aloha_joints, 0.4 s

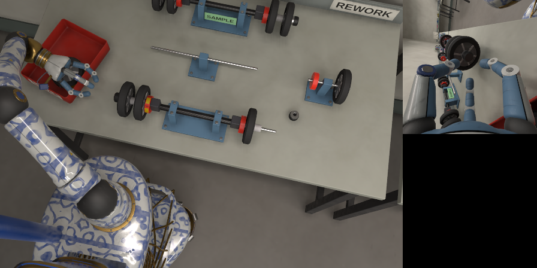R joints -58 54 -27 77 -21 105 -28, 423 146 119, -23 -89 -38, 31 31 -90, 44, tips 0 -30 147, 26 15 147, -26 15 147. Torso joints 440. Base. Camera -40 -314 1293, 30 6 -95, 19 -98 0
[-1.008, 0.937, -0.477, 1.350, -0.368, 1.836, -0.493, 0.31, 0.000, -0.030, 0.147, 0.026, 0.015, 0.147, -0.026, 0.015, 0.147, 0.440, 0.000, 0.000, 0.000]

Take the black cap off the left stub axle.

[-1.065, 0.992, -0.449, 1.468, -0.531, 1.822, -0.594, 0.31, 0.000, -0.030, 0.147, 0.026, 0.015, 0.147, -0.026, 0.015, 0.147, 0.440, 0.000, 0.000, 0.000]
